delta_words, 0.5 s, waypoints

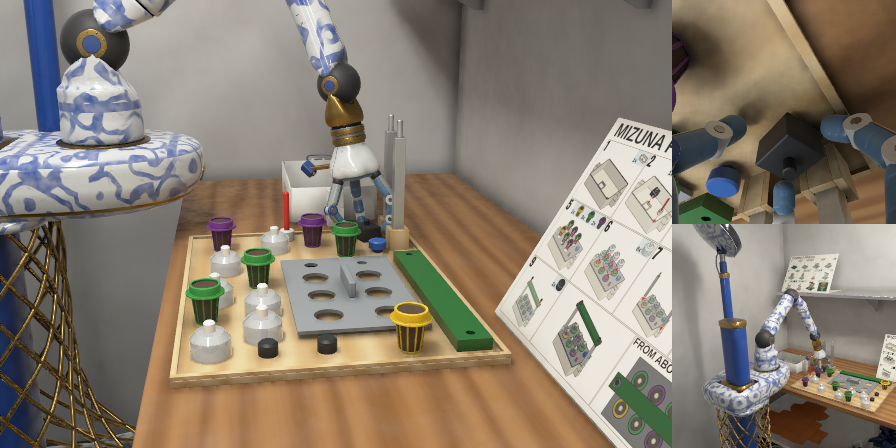R 51 362 1231, 18 98 -10, 81 -10 57, 62, tips 0 -39 146, 34 19 146, -34 20 147. Base. Camera 394, 0 28 96, 100 0 0

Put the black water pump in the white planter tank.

R down 2 tipaway 0 close 8t500504500i496498500m504497500
